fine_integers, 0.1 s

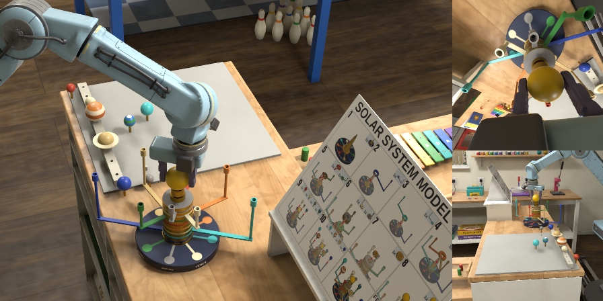R 599 -177 189, 0 0 -100, -82 57 0, 49. Base. Camera 239 -1226 1236, 29 70 -66, 94 -35 4
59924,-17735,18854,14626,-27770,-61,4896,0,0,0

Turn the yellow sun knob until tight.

59114,-18427,18854,7609,-30461,-70,4660,0,4,1
